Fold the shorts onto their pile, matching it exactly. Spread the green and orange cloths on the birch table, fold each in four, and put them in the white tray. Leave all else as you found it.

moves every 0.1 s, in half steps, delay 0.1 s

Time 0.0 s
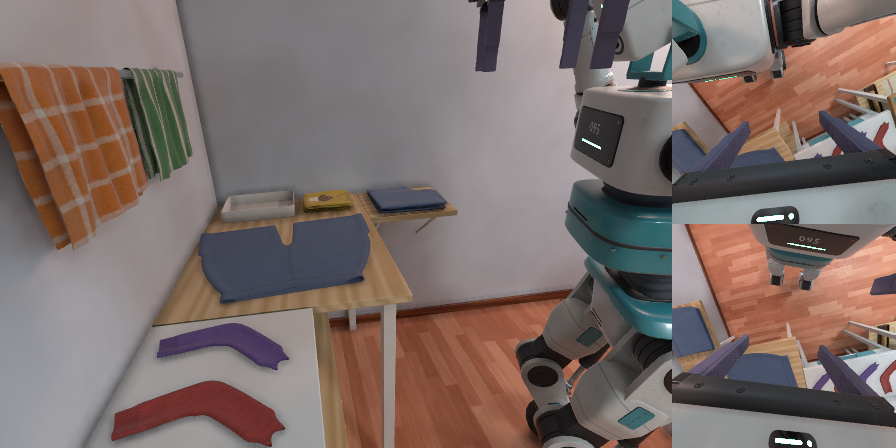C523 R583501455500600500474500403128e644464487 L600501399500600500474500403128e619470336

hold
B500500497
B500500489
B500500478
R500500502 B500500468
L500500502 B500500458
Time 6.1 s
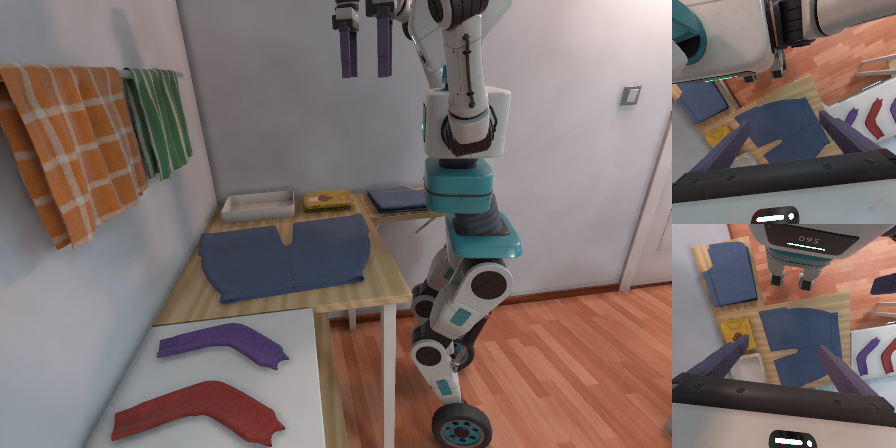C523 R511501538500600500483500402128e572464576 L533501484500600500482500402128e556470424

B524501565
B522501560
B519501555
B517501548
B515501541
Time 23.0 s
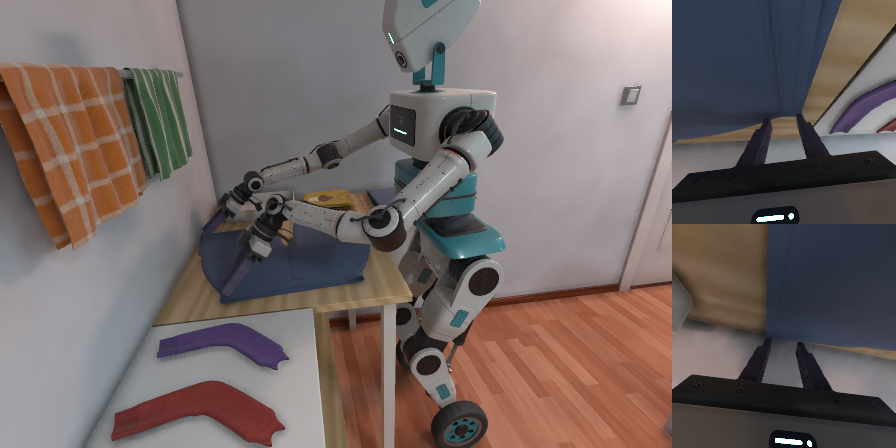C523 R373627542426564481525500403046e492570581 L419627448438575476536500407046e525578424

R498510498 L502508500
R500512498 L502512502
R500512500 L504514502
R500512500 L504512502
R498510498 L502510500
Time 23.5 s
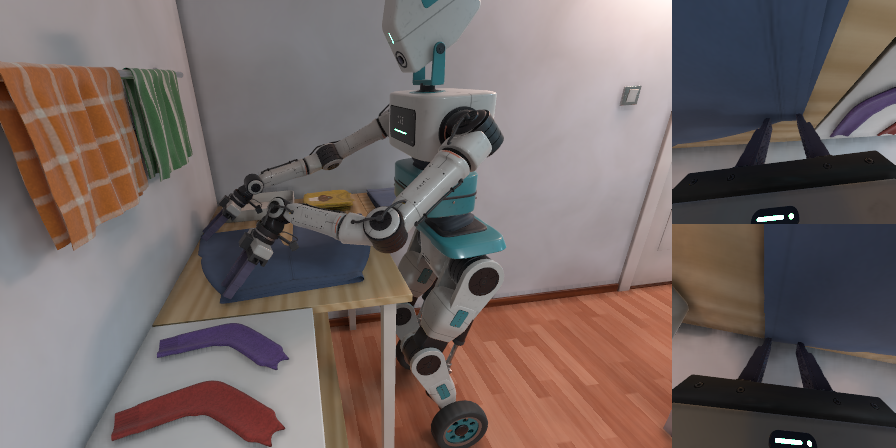C523 R372630542426564481525500403046e492570579 L420630448438575476536500407046e525579424

hold
R500506500
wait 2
R502508500 L502506500
R502510500 L502508500
R500512500 L500510500
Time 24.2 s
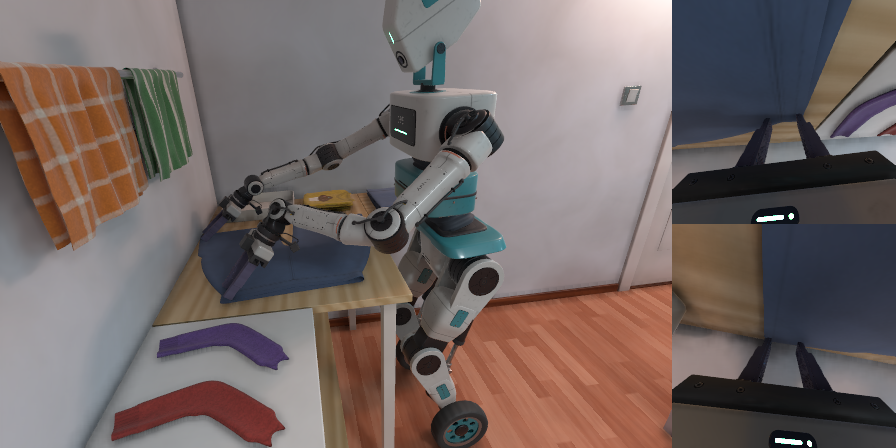C523 R372630541425564481525500403046e492570578 L420630448437574476536500407046e526579425

L500512500
R502514500
hold
hold
R502510498500500498494 L500510504502500498494
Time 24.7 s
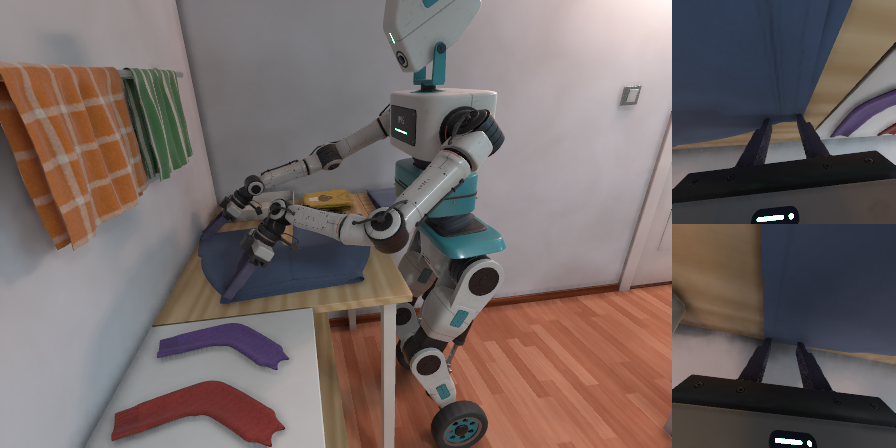C523 R372630541425563481525500403046e492570577 L420630448437574476536500407046e526579425

R502508496500500498490 L498506506502500498490
R504508494500500498490 L498506508502500498490
R504508492500500498490 L498506508502500498490
R504508494502500498490 L498506508502500498490
R504508492502500498490 L496506508502500500490
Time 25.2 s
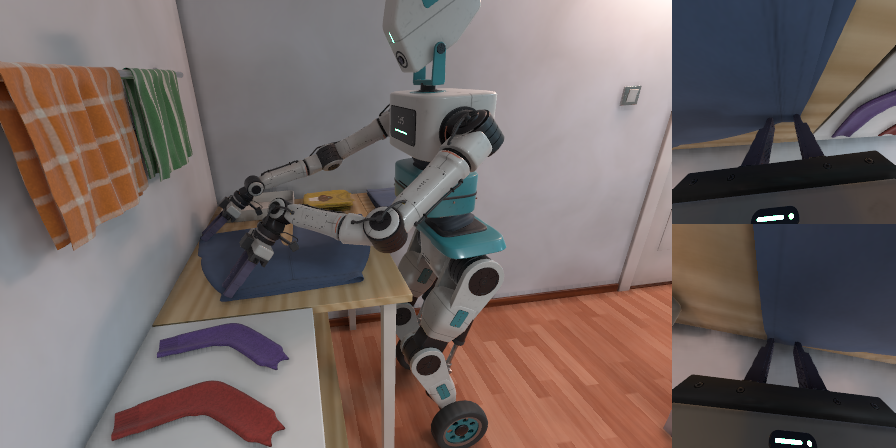C523 R372630540425563481525500403036e492571577 L419630450437574476536500407036e525579426

R504508494500500498490 L496506510500500500490e494494502
R504508494 L496506510500500498490e494494504
R502508496500500498490 L496506508502500498490
R504508492500500498490 L496506508502500500490
R504508494500500498492 L496506508502500500490
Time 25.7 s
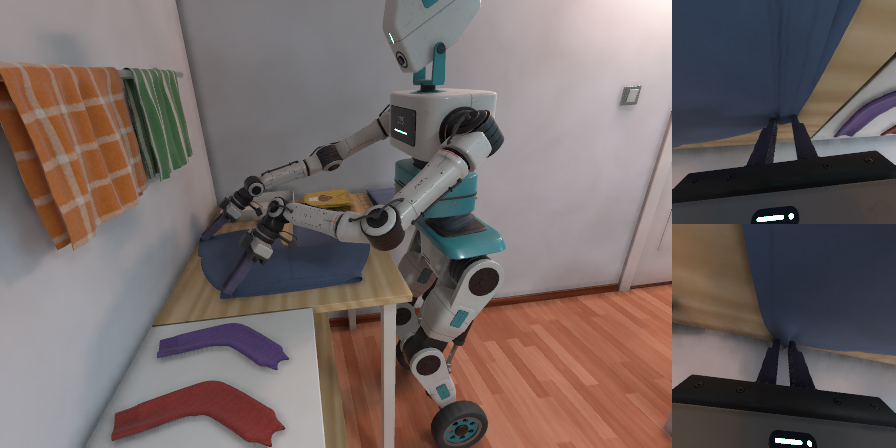C523 R373630538425564481525500403016e492571577 L419630451437574476536500407019e524579427

R504508492500500498492 L498506508502500498492
R502508494500500498492 L498506506502502498492
L498506504500502500495
R502508498 L498506502500500500495
R502508500500500498495 L498506502500500498495
